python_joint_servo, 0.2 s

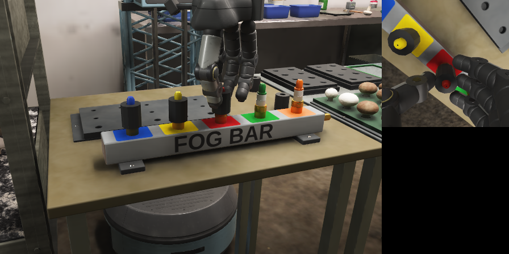R joints 34 59 46 84 -46 57 -113, 822 -84 110, -1 2 -100, -72 69 3, 27, tips 0 -25 176, 30 18 177, 0 25 179, -30 19 177. Torso joints 603. Camera 1384 -299 293, -89 25 -39, 27 96 0
arm.servo_j([0.602, 1.035, 0.806, 1.470, -0.798, 1.002, -1.974])
arm.gripper.move(0.027)
arm.move_thumb(0.000, -0.025, 0.176)
arm.move_index(0.030, 0.018, 0.177)
arm.move_middle(0.000, 0.025, 0.179)
arm.move_ring(-0.030, 0.019, 0.177)
torso.move(0.603)

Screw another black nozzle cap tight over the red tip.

arm.servo_j([0.558, 0.992, 0.716, 1.482, -0.710, 0.947, -1.594])
arm.gripper.move(0.012)
arm.move_thumb(0.000, -0.018, 0.174)
arm.move_middle(0.000, 0.016, 0.177)
